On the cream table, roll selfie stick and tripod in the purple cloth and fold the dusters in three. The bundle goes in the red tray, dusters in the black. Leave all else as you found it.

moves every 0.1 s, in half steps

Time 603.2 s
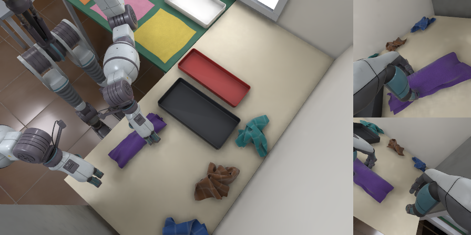C570 R415733282500600500582500443039t521528653i530588655m506588655e279698304 L461757325500600500425500566058t521481653i530403655m506402654e434728455

Lt501485498i500511499m500506499
Lt501482497i500512498m500507498
Lt502476495i500516497m500511498
L499502503t502474494i500518496m500511498
Lt502473494i500519496
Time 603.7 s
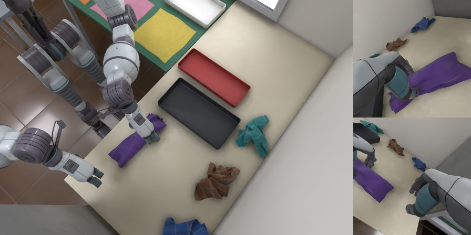C570 R415733282500600500582500443039t521528653i530588655m506588655e279698304 L461756325500600500425500566046t522475653i530409654m506407654e434728455

Lt502472493m500511498
Li499520496
hold
L498504501t502471493
hold
Lm500511498
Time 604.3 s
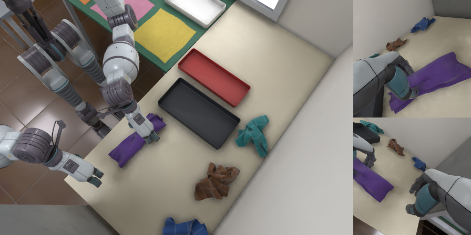C570 R415734282500600500582500443039t521528653i530588655m506588655e279698304 L461756325500600500425500566046t522475653i529409655m506408654e433728455

L499506503t502470493
Li500521495
Lm501511497
L498506501
Le508498504
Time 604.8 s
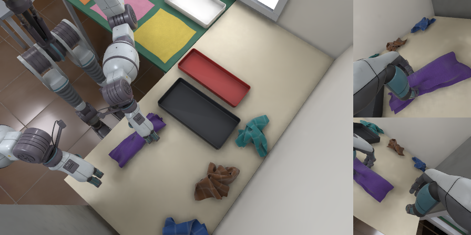C570 R415733282500600500582500443039t521528653i530588655m506588655e279698304 L461756325500600500425500566046t521475653i529409655m506408654e433728455

hold
hold
hold
hold
L499504503
L501502502
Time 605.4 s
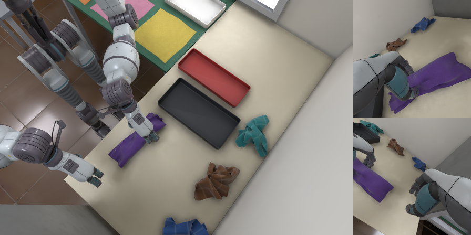C570 R415733282500600500582500443039t521528653i530588655m506588655e279698304 L460756325500600499425501566046t521475653i530409654m506408654e434728455

L501500502
L500498500
L500496500
L501496502
L499498503t503469492
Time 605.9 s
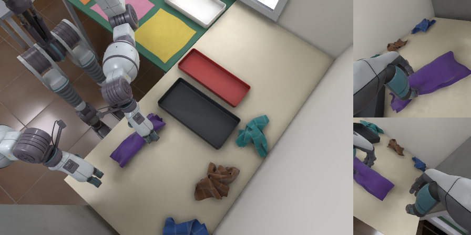C570 R415733282500600500582500443039t521528653i530588655m506588655e279698304 L461754325500600499425501566043t521474653i530410654m506410654e435728455

L499502503m500510498
L498502501t503477494i500517496
L499502503t502486497i500512498m500504500
L499496503t502492499i500509499
L501490502t501497500i500506499m500503500
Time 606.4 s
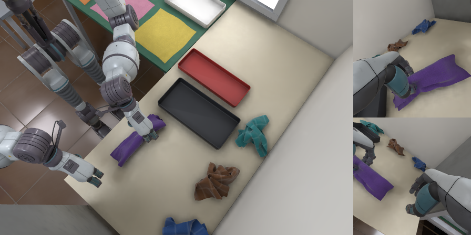C570 R415734282500600500582500443039t521528653i530588655m506588655e279698304 L460752325500600500425500566024t521461651i530417654m506416653e435728454

L500486500t501499500i500505499
L500482500t500500501i500502500m500502501
L498482501t500499500i500502500m500502500
L500482500t500497500i500504500m500503500
L500486500t499505502i500497502m500500501
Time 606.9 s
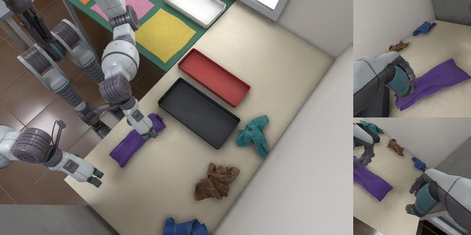C570 R415733282500600500582500443039t521528653i530588655m506588655e279698304 L460747325500600500425500566015t522457651i530424653m506420653e435728453

L500492500t499503502i500499502m500503501
Lt499501502i500501501m500503501
R500500500 L500500500t500498501i500505500m500505500
Lt500496500i500506500m500505500
Lt500495500i500505500m500505500
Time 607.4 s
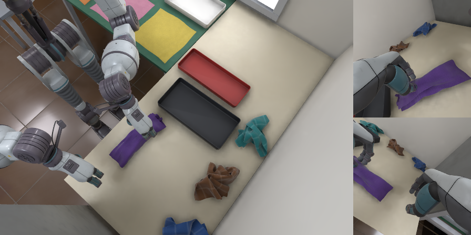C570 R415733282500600500582500443039t521528653i530588655m506588655e280698304 L460746325500600500425500566012t521458653i530427655m506425655e436728453

Lt500495500i500506500m500505500
Lt500496500i500506500m500505500
Lt500496500i500506500m500505500
Lt500501500i500498500m499500500
L499500498t500501500m500498500
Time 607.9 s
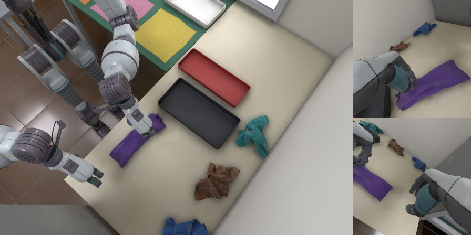C570 R415733282500600500582500443039t521528653i530588655m506588655e279698304 L460746325500600500425500566000t522453653i530434655m506432655e436728453

L499498498t500501500m500498500
L497498497t500503500i500495500m500496500
L494500496t500502500i500498500m500499500
L494502496t500505500i500496500m500496500
L494502496t500501500i500499500m500499500
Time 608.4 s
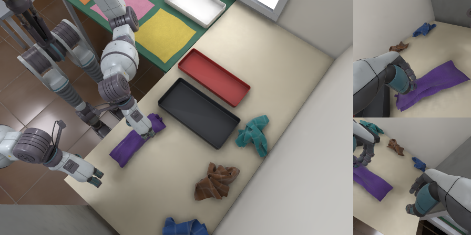C570 R415733282500600500582500443039t521528653i530588655m506588655e279698304 L460746324500600500425500566008t521456653i530428655m506428655e435728452

L495502498t500504500i500496500m500496500
L494502496t500501500i500499500m500499500
L495502498500498500500t500504500i500496500m500496500
L494502496t500501500i500499500m500499500
L494502496t500504500i500496500m500496500
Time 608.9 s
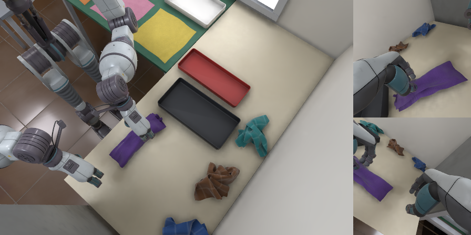C570 R415733282500600500582500443039t521528653i530588655m506588655e279698304 L458747323500600500425500566016t521460653i530424655m506424655e434728451

L496502495t500501500i500499500m500499500
L497502497t500504500i500496500m500496500
L495502498t500501500i500499500m500499500
L494502496t500504500i500496500m500496500
L494502496t500501500i500499500m500499500
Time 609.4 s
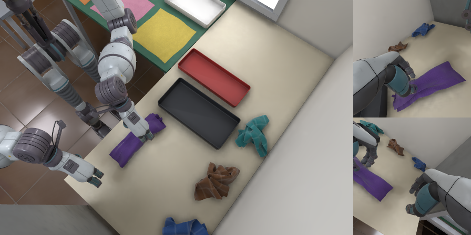C570 R415733282500600500582500443039t521528653i530588655m506588655e280698304 L457747322500600500424500566023t521464653i530420655m506420655e433728450

L494500496t500504500i500496500m500496500
L494500496t500501500i500499500m500499500
L494502496t500504500i500496500m500496500
L494504496t501501500i500499500m500499500
L495506498t501504500i500496500m500496500
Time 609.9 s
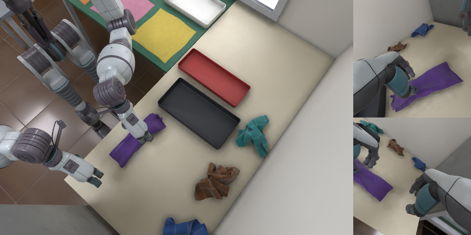C570 R415733282500600500582500443039t521528653i530588655m506588655e280698304 L456747321500600500424500566032t521468653i530416655m506416655e432729449

L497510499t500507500i500494500m500494500
L498516501t500510500i500491500m500491500
L500520500t500511500i500489500m500489500
L500524500t500511500i500489500m500489500
L500524500500498500500t500511500i500489500m500489500
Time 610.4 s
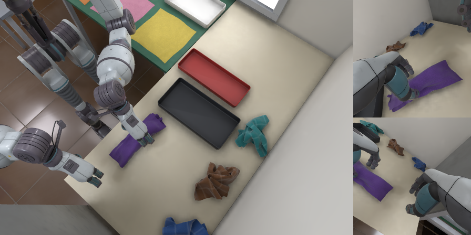C570 R415733282500600500582500443039t521528653i530588655m506588655e279698304 L455751321500600500424500566058t521481653i530403655m506403655e431729450

L500524500t500511500i500490500m500490500
L499522498
L500518500
L498514501
L500506500
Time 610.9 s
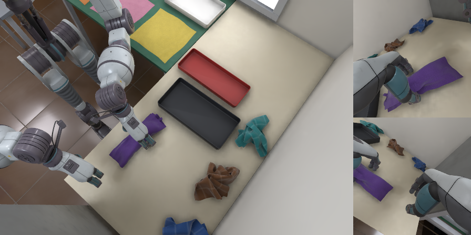C570 R415733282500600500582500443039t521528653i530588655m506588655e279698304 L455756321500600500424500565078t521491653i530393655m506393655e430729451

L500502500
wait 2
Lt500499500i500499500
Lt500495500i500502500m500504500
Li500504500m500505500
hold
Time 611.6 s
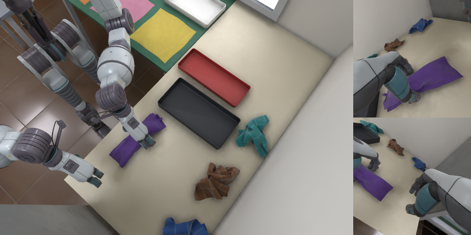C570 R415733282500600500582500443039t521528653i530588655m506588655e279698304 L455757321500600500424500565071t521487653i530396655m506397655e430729451

Lt500499500i500499500m500501500
Lt500495500i500502500m500501500
Lt500499500i500501500
Lt500497500i500504500m500504500
Lt500497500i500504500m500505500
Li500504500
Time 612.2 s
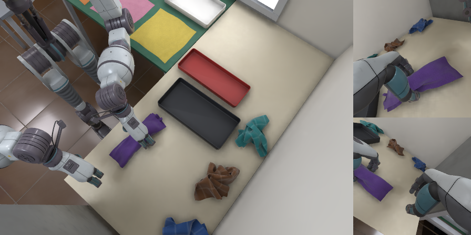C570 R415733282500600500582500443039t521528653i530588655m506588655e279698304 L455757321500600500424500565065t521484653i530398655m506400655e430729451

Lt500499500i500501500m500501500
Lt500495499i500503499m500502499
Lt500491499i500505499m500503499
Lt500491499i500506499m500504499
Lt500492500i500505500m500504500
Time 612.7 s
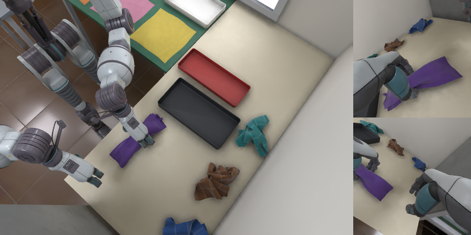C570 R415733282500600500582500443039t521528653i530588655m506588655e279698304 L455757321500600500424500565049t522475653i530406654m506405654e430729451

Lt500494500i500505500m500504500
Lt500494499i500504500m500504500
Lt500494499i500504500m500505500
Lt500493499i500505500
Lm500505499
Lt501492499i500505499m500506499
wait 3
Lt500491499
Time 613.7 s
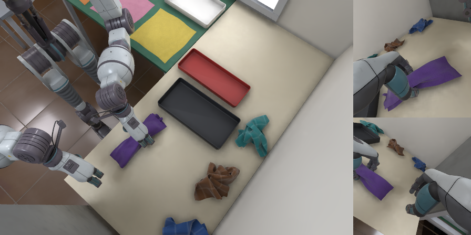C570 R415733282500600500582500443039t521528653i530588655m506588655e279698304 L455756321500600500424500565045t522474653i530409654m506408655e430729451

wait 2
L498502501
L497500503
L493500505e505498507
L492500507i500505499e503498509
L490498508
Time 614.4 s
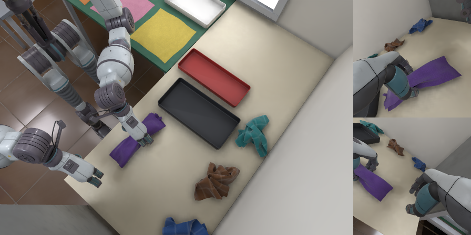C570 R415733282500600500582500443039t521528653i530588655m506588655e279698304 L454756322500600500424500565044t522474653i530410654m506409655e430729452

L487500511m500505499
L484498514
L481500517
L479500518
L478500516t500491498
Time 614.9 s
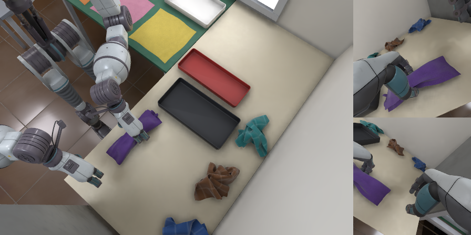C570 R415733282500600500582500443039t521528653i530588655m506588655e279698304 L450756326500600500424500565044t522474653i530410654m505409655e428729455

L480500516
L478500516
L479500518
L479500518
L481500517t500491499
